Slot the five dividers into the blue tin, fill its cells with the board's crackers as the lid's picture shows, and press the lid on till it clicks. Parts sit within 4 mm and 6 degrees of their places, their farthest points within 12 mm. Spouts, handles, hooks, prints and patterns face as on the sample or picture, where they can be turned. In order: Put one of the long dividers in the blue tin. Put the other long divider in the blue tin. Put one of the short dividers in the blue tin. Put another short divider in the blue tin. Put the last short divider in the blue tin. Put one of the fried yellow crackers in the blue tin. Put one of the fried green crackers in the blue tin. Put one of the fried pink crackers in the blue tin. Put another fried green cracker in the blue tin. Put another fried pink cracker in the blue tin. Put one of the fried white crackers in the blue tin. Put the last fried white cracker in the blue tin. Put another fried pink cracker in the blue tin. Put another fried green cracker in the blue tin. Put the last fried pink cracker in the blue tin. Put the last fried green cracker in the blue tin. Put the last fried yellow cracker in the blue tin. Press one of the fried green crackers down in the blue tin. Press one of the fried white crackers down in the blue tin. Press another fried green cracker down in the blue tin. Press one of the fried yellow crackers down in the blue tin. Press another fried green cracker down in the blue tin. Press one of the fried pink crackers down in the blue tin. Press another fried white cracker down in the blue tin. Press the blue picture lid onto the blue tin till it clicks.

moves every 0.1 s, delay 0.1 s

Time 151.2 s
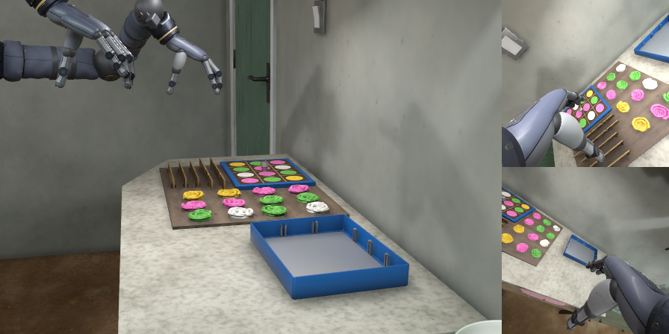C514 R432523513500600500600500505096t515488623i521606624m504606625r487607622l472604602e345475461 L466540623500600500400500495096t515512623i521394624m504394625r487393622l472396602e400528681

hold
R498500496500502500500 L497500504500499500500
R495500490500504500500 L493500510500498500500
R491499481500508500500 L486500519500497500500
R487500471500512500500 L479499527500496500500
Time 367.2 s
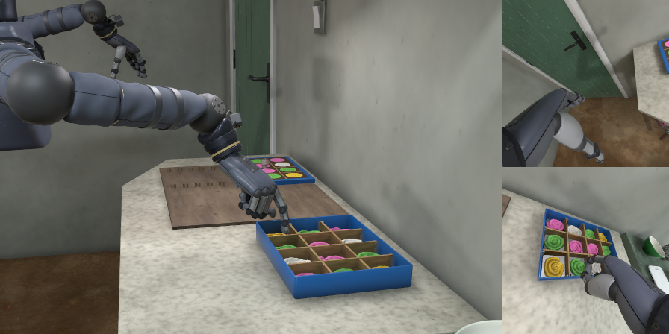C514 R501592512489599505593512464000t533578594i529610621m505540564r490537559l478537555e426523464 L404540728500600500432500427096t515512623i521394624m504394625r487393622l472396602e308510713

R500519500
R499517500
R500511500
R500506500
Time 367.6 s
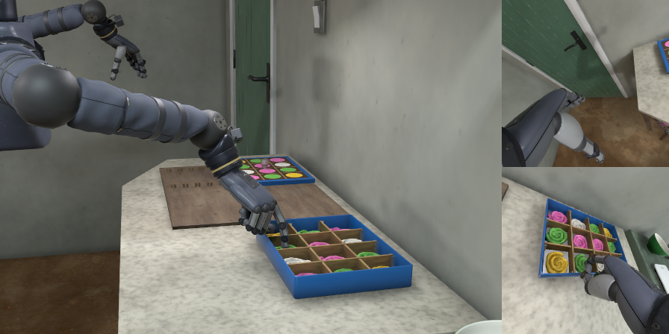C514 R501598512489599504593512464000t533578594i529610621m505540564r490537559l478537555e427524465 L404540728500600500432500427096t515512623i521394624m504394625r487393622l472396602e308510713

hold
R500502501i499499501
R501502502
R502502502
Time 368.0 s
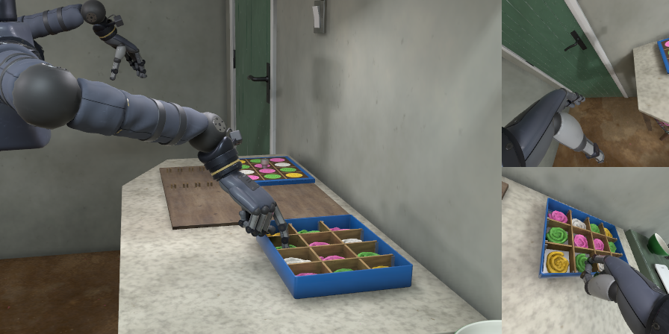C514 R501598513489599504593511464000t533578594i528610621m505540564r490537559l478537555e428524465 L404540728500600500432500427096t515512623i521394624m504394625r487393622l472396602e308510713

R502502502
hold
R500501501
R500494500i501498501
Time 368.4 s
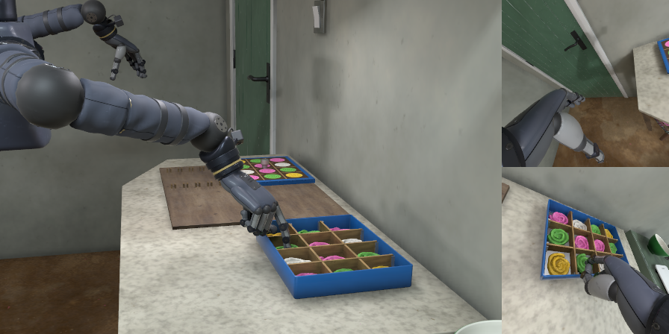C514 R502598513489599504593511464000t533578594i528611621m505540564r490537559l478537555e428524465 L404540728500600500432500427096t515512623i521394624m504394625r487393622l472396602e308510713

R500487500i501497501
R500483500i500499500
R500485500
R500490500i500501499
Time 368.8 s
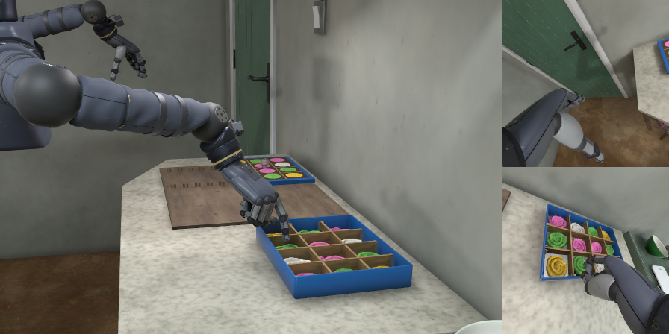C514 R502593513489599504593512464000t533578594i529609622m505540564r490537559l478537555e427523465 L404540728500600500432500427096t515512623i521394624m504394625r487393622l472396602e308510713

hold
Ri500501500
hold
R499500501
R497499507500498500500
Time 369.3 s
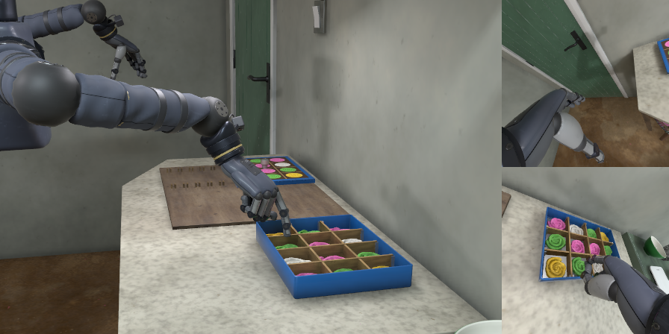C514 R502592514488599504593512464000t533578594i529610621m505540564r490537559l478537555e427523465 L404540728500600500432500427096t515512623i521394624m504394625r487393622l472396602e308510713

R495498515500496500500
R492496524500494500500
R490495529500493500500
R491495525500494500500e509497505
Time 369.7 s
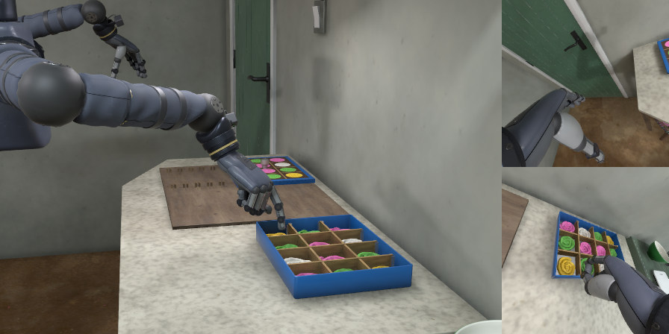C514 R499590523488599503595512472000t533578594i529610621m505540564r490537559l478537555e430523466 L404540728500600500432500427096t515512623i521394624m504394625r487393622l472396602e308510713

R494497517500495500500
R497499508
R499500502
hold
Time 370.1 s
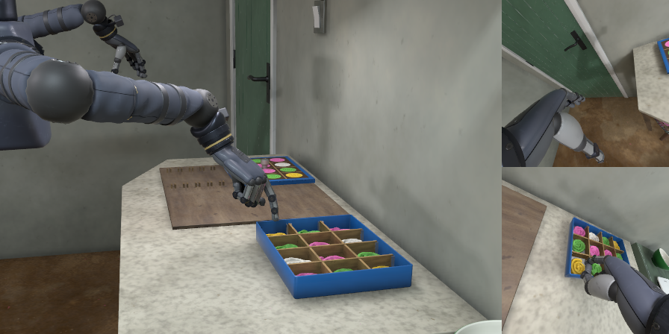C514 R497589527488599503596512476000t533578594i529610621m505540564r490537559l478537555e431523467 L404540728500600500432500427096t515512623i521394624m504394625r487393622l472396602e308509713

hold
R500506500
R499512500
R499517499
R499519500501500500500
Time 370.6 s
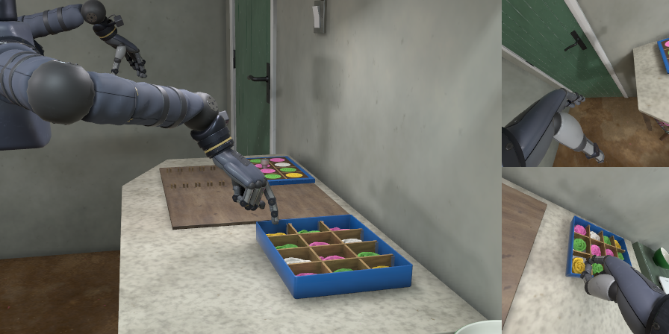C514 R497593527488599503596512476000t533578594i529610621m505540564r490537559l478537555e432524468 L404540728500600500432500427096t515512623i521394624m504394625r487393622l472396602e308509713

R499517500
R500512500
R500506500
hold
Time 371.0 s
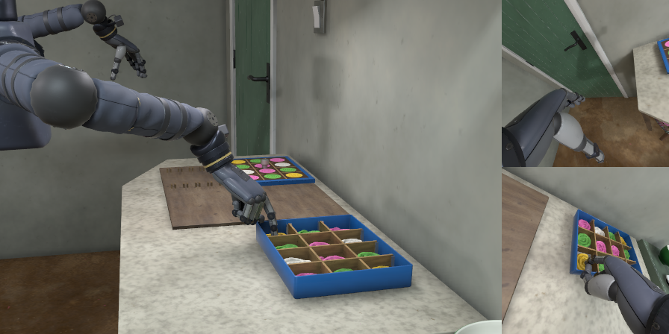C514 R497598527489599503596512476000t533578594i529611621m505540564r490537559l478537555e433525468 L404540728500600500432500427096t515512623i521394624m504394625r487393622l472396602e308509713

R501503500
R502503501i500498501
R503503501
R503503501i501498500
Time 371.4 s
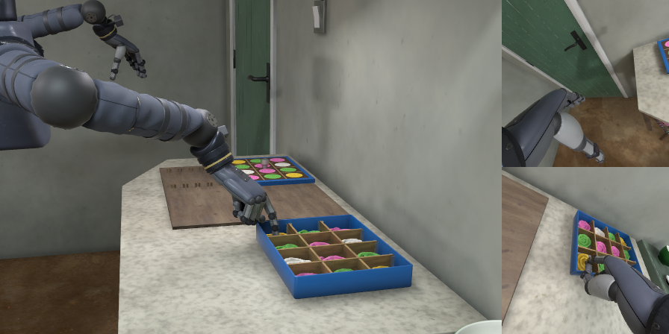C514 R497599528489599503596511476000t533578594i528611621m505540564r490537559l478537555e433525469 L404540728500600500432500427096t515512623i521394624m504394625r487393622l472396602e308509713

hold
R500501500i501498500
R499495500
R500488500i501497501
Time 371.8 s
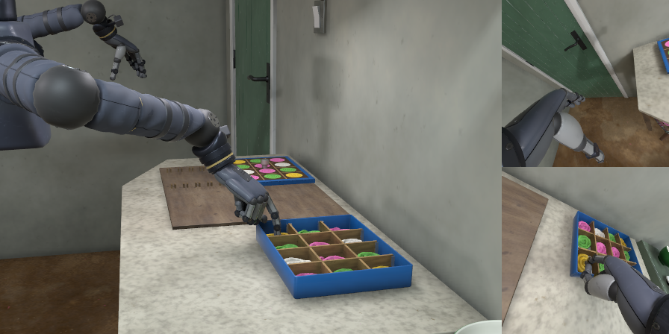C514 R498598528489599503596511476000t533578594i529610621m505540564r490537559l478537555e433525469 L404540728500600500432500427096t515512623i521394624m504394625r487393622l472396602e308509713

R500483500i500500501
R499484500i500501500
R500491500
hold
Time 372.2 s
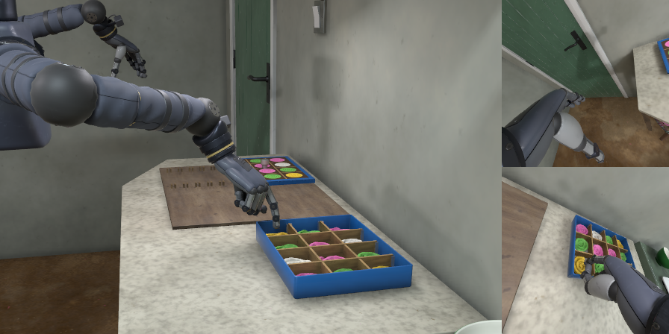C514 R498592528488599503596512476000t533578594i529609622m505540564r490537559l478537555e432524468 L404540728500600500432500427096t515512623i521394624m504394625r487393622l472396602e308509713

hold
R500499500
hold
R503496501
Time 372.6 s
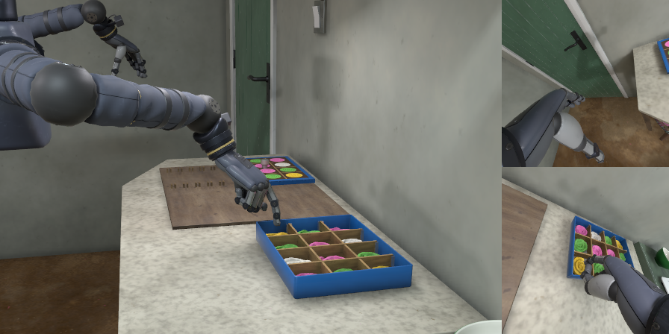C514 R498592528488599503596513476000t533578594i529609621m505540564r490537559l478537555e432524468 L404540728500600500432500427096t515512623i521394624m504394625r487393622l472396602e308509713

R508493502
R518494503500499500500
R527497504
R530499506499498500500e519496514
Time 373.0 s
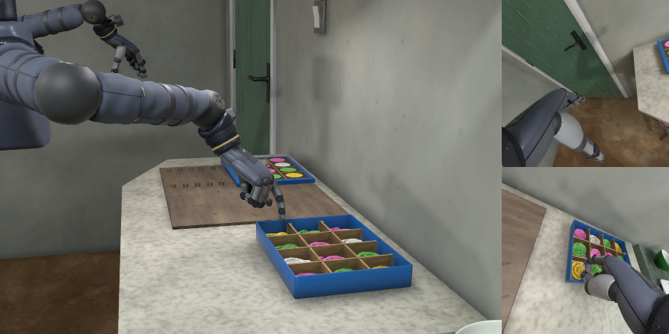C514 R503590529488599503596513477000t533578594i529609621m505540564r490537559l478537555e436524471 L404540728500600500432500427096t515512623i521394624m504394625r487393622l472396602e308509713

R529499506499498499500
R523498504
R514500502500499500500
R507500501
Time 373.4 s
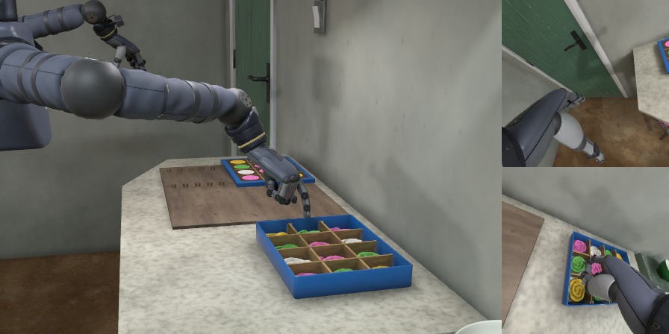C514 R514589531488599502597512479000t533578594i529609621m505540564r490537559l478537555e442523476 L404540728500600500432500427096t515512623i521394624m504394625r487393622l472396602e308510713

hold
R500500500
hold
R500501500
R500506500
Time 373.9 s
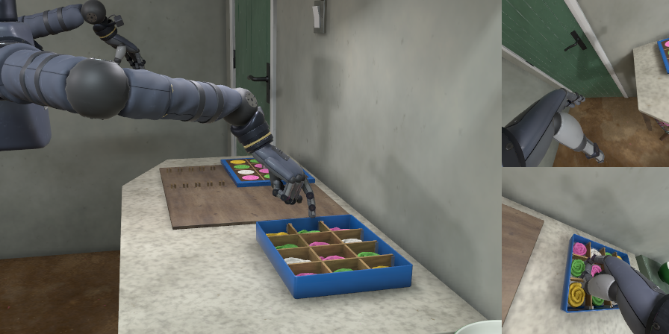C514 R516589531488599502597512479000t533578594i529609621m505540564r490537559l478537555e443523477 L404540728500600500432500427096t515512623i521394624m504394625r487393622l472396602e308510713

R500511500
R500516499
R500519499
R499517500501500499500
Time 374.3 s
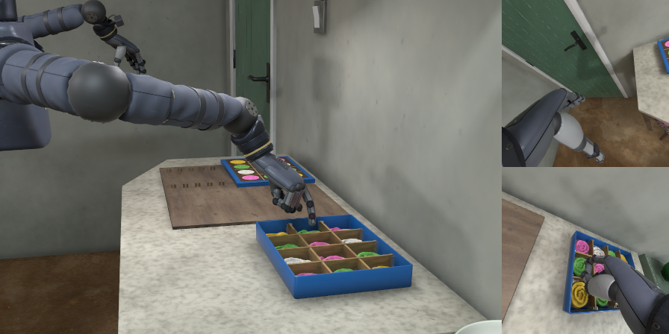C514 R516596531488599502597512479000t533578594i529609621m505540564r490537559l478537555e444525477 L404540728500600500432500427096t515512623i521394624m504394625r487393622l472396602e308510713

R500512500
R500506500500500500500
hold
R499503499i499500500
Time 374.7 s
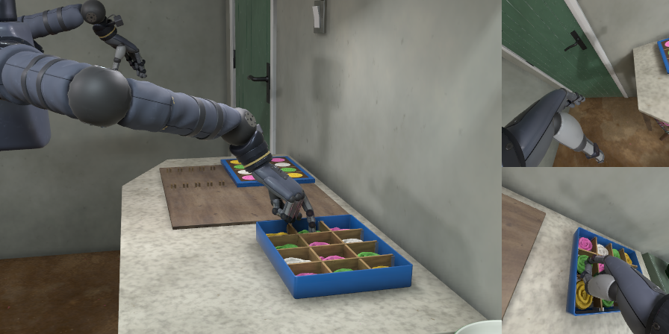C514 R516599531489599503597511479000t533578594i529610621m505540564r490537559l478537555e444526477 L404540728500600500432500427096t515512623i521394624m504394625r487393622l472396602e308510713

R498503499
R497502499i499499501
R497502498
hold
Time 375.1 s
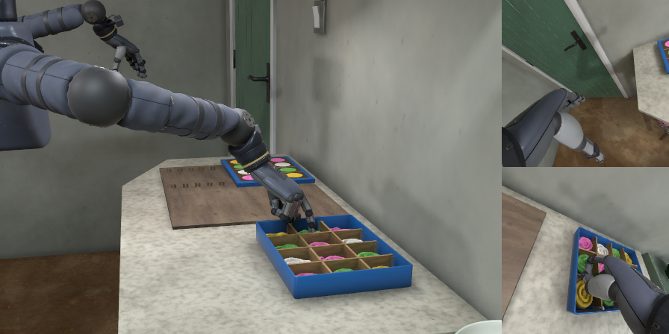C514 R515599531490599503597511480000t533578594i529612621m505540564r490537559l478537555e443526477 L404540728500600500432500427096t515512623i521394624m504394625r487393622l472396602e308510713

R498501499
R498495499
R499487499
R500483500i500498500
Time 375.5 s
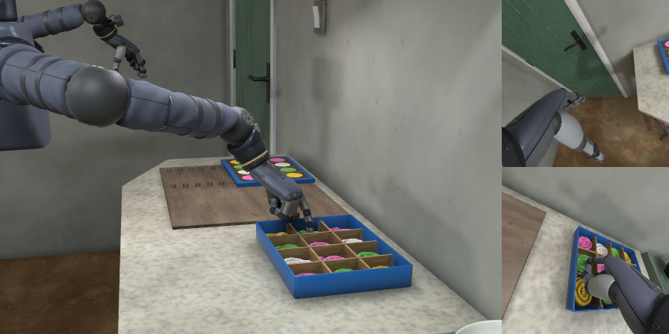C514 R514596531489599503597512479000t533578594i528610622m505540564r490537559l478537555e442525476 L404540728500600500432500427096t515512623i521394624m504394625r487393622l472396602e308510713

R500484501i500499500
R500491500i500501500
hold
hold
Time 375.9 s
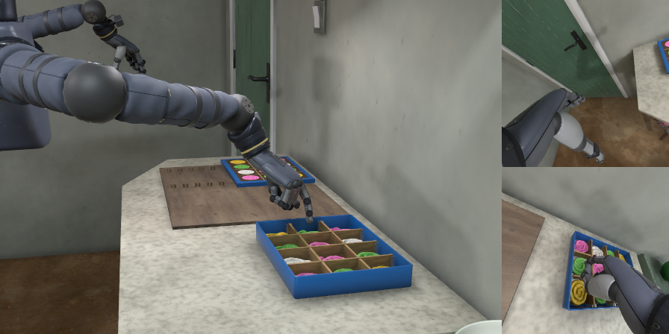C514 R514592531488599503597512479000t533578594i528610622m505540564r490537559l478537555e442524476 L404540728500600500432500427096t515512623i521394624m504394625r487393622l472396602e308510713

R500500500
R500499500
R500495498
R501492493500499500500
R503494482500498500500
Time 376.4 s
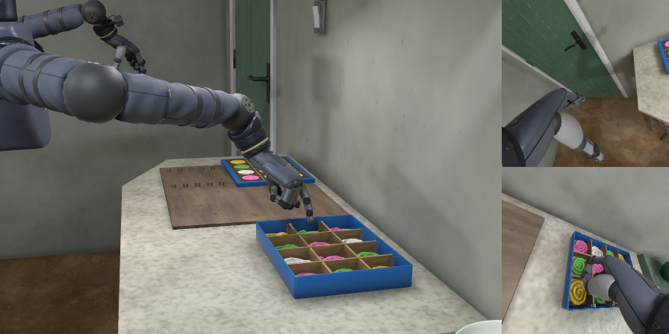C514 R515591530488599502597512480000t533578594i528610622m505540564r490537559l478537555e441524475 L404540728500600500432500427096t515512623i521394624m504394625r487393622l472396602e308510713

R504497473500497500500
R504499469500497500500
R504499470500497500500
R504500477
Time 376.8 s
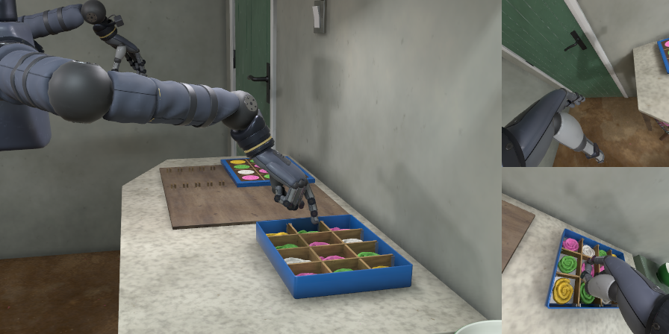C514 R516589519488599502598512484000t533578594i528610622m505540564r490537559l478537555e436523470 L404540728500600500432500427096t515512623i521394624m504394625r487393622l472396602e308510713

R503500486500499500500
R501500493
hold
hold
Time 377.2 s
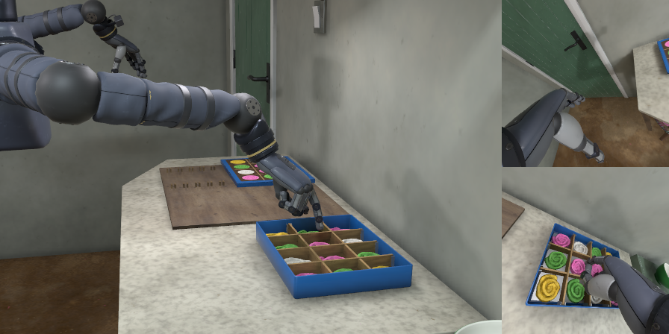C514 R517589513488599502598512485000t533578594i528610622m505540564r490537559l478537555e434523469 L404540728500600500432500427096t515512623i521394624m504394625r487393622l472396602e308510713

hold
R500505500
R500511500
R500517500e505500503
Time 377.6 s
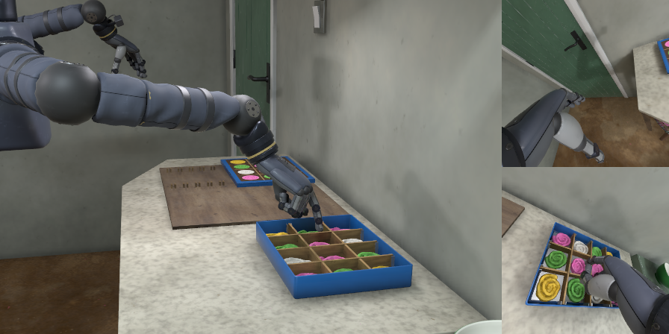C514 R517592513488599502598512485000t533578594i528610622m505540564r490537559l478537555e434524469 L404540728500600500432500427096t515512623i521394624m504394625r487393622l472396602e308510713

R500519500
R500516500
R499512500
R500506500
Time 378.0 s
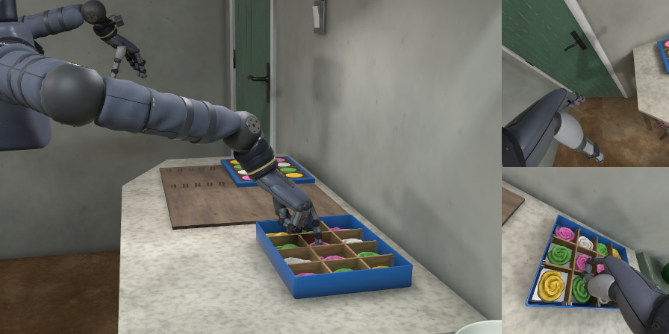C514 R517598513488599502598512485000t533578594i528610622m505540564r490537559l478537555e436524470 L404540728500600500432500427096t515512623i521394624m504394625r487393622l472396602e308510713

Ri501501499
R501503500
R502502501
R503502501i500498500
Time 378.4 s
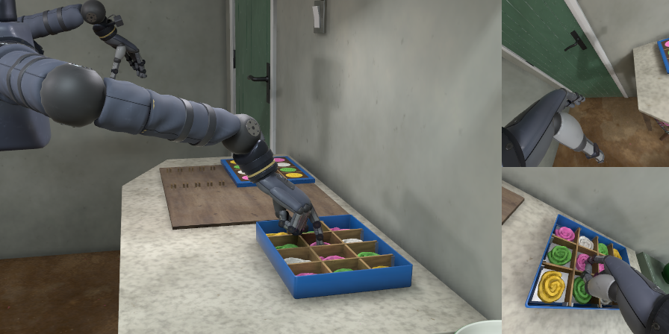C514 R518599514489599502598511485000t533578594i529612621m505540564r490537559l478537555e436525471 L404540728500600500432500427096t515512623i521394624m504394625r487393622l472396602e308510713

hold
R501502501i500498501
R500500501i500498501
R500494500500499502500i500497501
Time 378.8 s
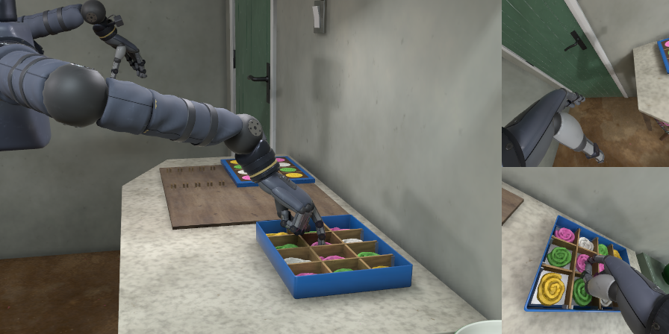C514 R518598514489599502598511485000t533578594i529611621m505540564r490537559l478537555e436525471 L404540728500600500432500427096t515512623i521394624m504394625r487393622l472396602e308510713

R500487500i500498501
R500484500
R500484500i500501500
R500490500
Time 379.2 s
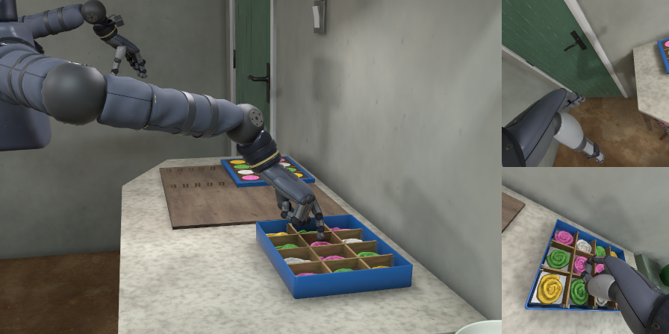C514 R518593514488599502598512486000t533578594i529609622m505540564r490537559l478537555e436523470 L404540728500600500432500427096t515512623i521394624m504394625r487393622l472396602e308510713

hold
hold
R508499501
R517497502500499500500
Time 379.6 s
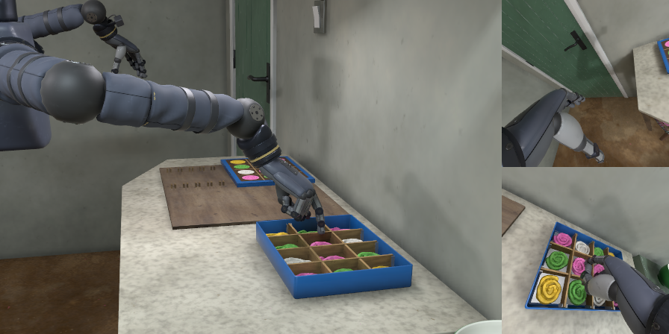C514 R519592514488599502598513486000t533578594i529609622m505540564r490537559l478537555e436523471 L404540728500600500432500427096t515512623i521394624m504394625r487393622l472396602e308510713

R527496504
R532495505500498499500
R528495504
R519497502
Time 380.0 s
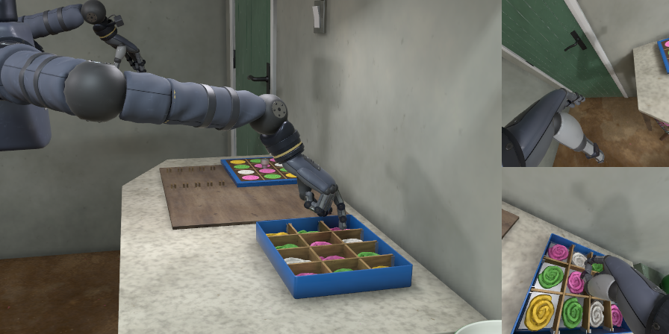C514 R532590516488599502599512488000t533578594i529609622m505540564r490537559l478537555e444524478 L404540728500600500432500427096t515512623i521394624m504394625r487393622l472396602e308510713

R509499501
hold
R500499500
R500499500500499500500
hold
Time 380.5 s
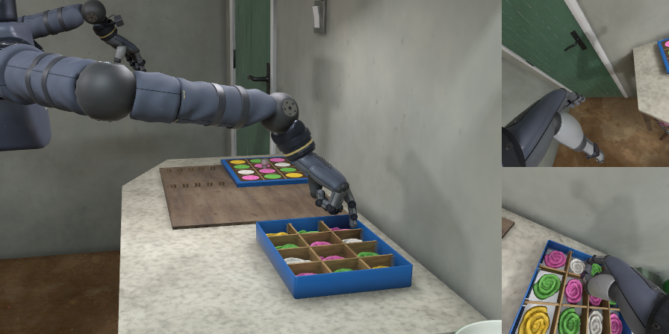C514 R534589516488599502599512488000t533578594i529609622m505540564r490537559l478537555e446524479 L404540728500600500432500427096t515512623i521394624m504394625r487393622l472396602e308510713

R500500500
R500501500
R500506500
R500512500
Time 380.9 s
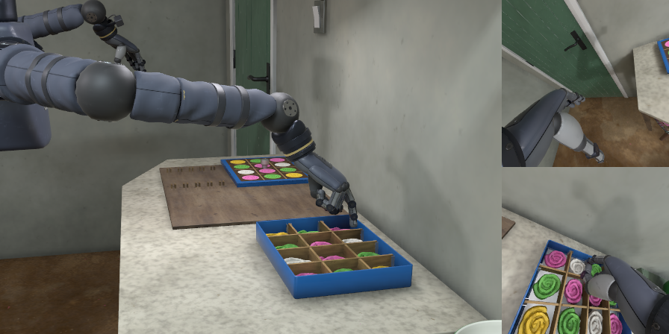C514 R534590516488599502599512489000t533578594i529609622m505540564r490537559l478537555e446524479 L404540728500600500432500427096t515512623i521394624m504394625r487393622l472396602e308510713

R501517500e504501504
R501519500
R501516500
R499512499
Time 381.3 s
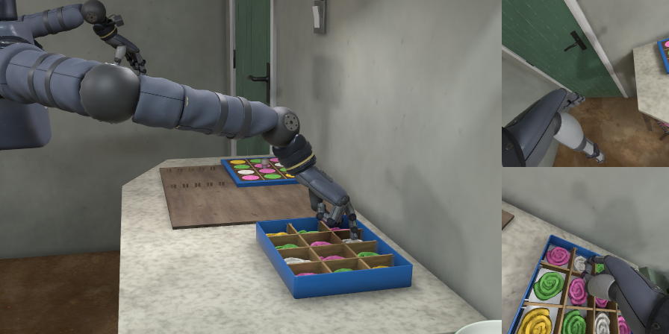C514 R534598516488599502599512489000t533578594i529609622m505540564r490537559l478537555e447526481 L404540728500600500432500427096t515512623i521394624m504394625r487393622l472396602e308509713

R500505500
hold
R501503500
R502503501
